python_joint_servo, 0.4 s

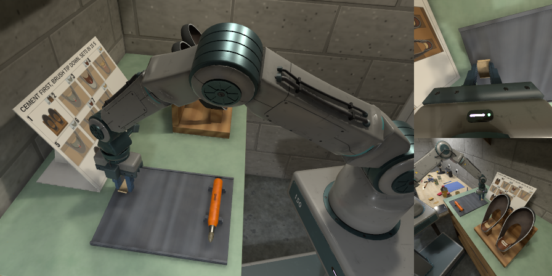R joints 8 57 -24 84 28 46 -107, 605 -232 20, -1 0 -100, -91 42 1, 26. Torso joints 554. Camera 501 311 665, -17 -73 -66, -98 19 4
arm.servo_j([0.132, 0.993, -0.425, 1.458, 0.492, 0.804, -1.865])
arm.gripper.move(0.026)
torso.move(0.554)

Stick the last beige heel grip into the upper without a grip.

arm.servo_j([0.119, 0.824, -0.494, 1.589, 0.479, 0.860, -1.737])
arm.gripper.move(0.021)
